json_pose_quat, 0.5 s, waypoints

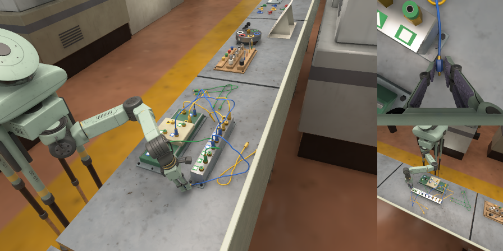R 795 81 24, 26 16 -95, 52 -85 0, 21. Base. Camera 1173 -489 893, -38 67 -63, 90 43 -9
{"arm": {"position": [0.795, 0.081, 0.024], "rotation": [0.043, -0.951, -0.266, -0.151], "gripper": 0.021}, "base": [0.000, 0.000, 0.000]}

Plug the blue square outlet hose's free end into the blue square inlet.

{"arm": {"position": [0.795, 0.082, 0.024], "gripper": 0.000}}
